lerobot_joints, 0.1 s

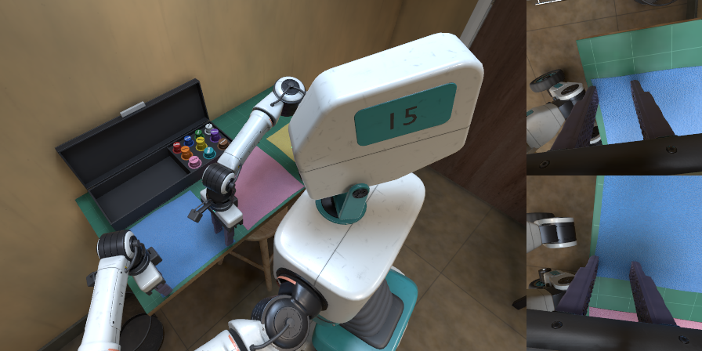R joints 105 0 -98 98 -77 76 18, 346 98 800, 2 9 -100, 98 -21 0, 43. L joints 112 70 -109 117 -78 85 -57, 388 305 799, -2 -8 -100, 98 -20 0, 45. Torso joints 199. Base. Camera -20 366 1646, 38 -48 -79, -80 -60 -2
{"right_j1.pos": 105.4, "right_j2.pos": 0.0, "right_j3.pos": -98.0, "right_j4.pos": 97.6, "right_j5.pos": -77.1, "right_j6.pos": 75.6, "right_j7.pos": 17.7, "right_grip.pos": 34, "left_j1.pos": 112.3, "left_j2.pos": 69.9, "left_j3.pos": -109.5, "left_j4.pos": 116.6, "left_j5.pos": -78.5, "left_j6.pos": 85.5, "left_j7.pos": -56.7, "left_grip.pos": 35, "t1.pos": 199.1, "forward.pos": 0.0, "left.pos": 0.0, "turn_left.pos": 0.0}

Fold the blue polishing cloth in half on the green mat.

{"right_j1.pos": 104.9, "right_j2.pos": -0.2, "right_j3.pos": -98.5, "right_j4.pos": 97.6, "right_j5.pos": -77.6, "right_j6.pos": 75.2, "right_j7.pos": 17.6, "right_grip.pos": 34, "left_j1.pos": 111.7, "left_j2.pos": 70.0, "left_j3.pos": -109.7, "left_j4.pos": 116.7, "left_j5.pos": -79.0, "left_j6.pos": 84.8, "left_j7.pos": -56.7, "left_grip.pos": 35, "t1.pos": 199.1, "forward.pos": -0.2, "left.pos": 0.0, "turn_left.pos": 0.0}
